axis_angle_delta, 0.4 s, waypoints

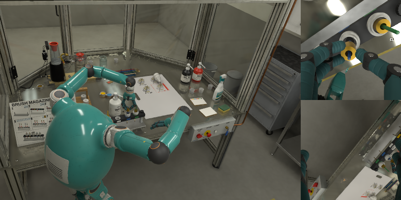R 243 -380 344, 4 41 -91, -20 90 39, 126, tips 0 -75 146, 12 74 147, -12 74 147. L 466 37 186, 3 2 -100, 43 -90 -1, 14, tips 0 15 145, 12 -16 146, -12 -16 146. Base. Camera -732 -820 1334, 71 40 -58, 56 -82 11

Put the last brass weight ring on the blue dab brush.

right position: 0.0 0.0 0.0; thumb: 0.0 0.0 0.0; index: 0.0 0.0 0.0; middle: 0.0 0.0 0.0
left position: 0.0 0.0 -2.9; rotation: -0.13 -0.84 -0.53 0.1; gripper: 0.0; thumb: 0.0 -0.7 -0.3; index: 0.0 0.5 -0.2; middle: 0.0 0.6 -0.2
base: 0.0 0.0 0.0
